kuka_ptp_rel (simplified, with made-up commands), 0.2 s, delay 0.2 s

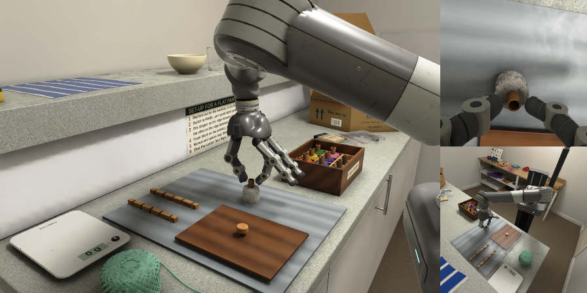R joints -25 64 -80 107 36 91 88, 501 -244 84, -8 2 -100, -98 18 8, 24, tips 0 -24 176, 30 123 159, 0 23 178, -30 125 157. Torso joints 803. Base. Camera 285 567 442, 33 -89 -31, -94 -35 -1

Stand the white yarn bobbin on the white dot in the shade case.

GRIP(22.3)
SET_thumb({thumb_x 0.0, thumb_y 2.1, thumb_z 0.0})
SET_index({index_x 0.0, index_y 0.9, index_z -0.4})
SET_middle({middle_x 0.0, middle_y -2.3, middle_z 0.0})
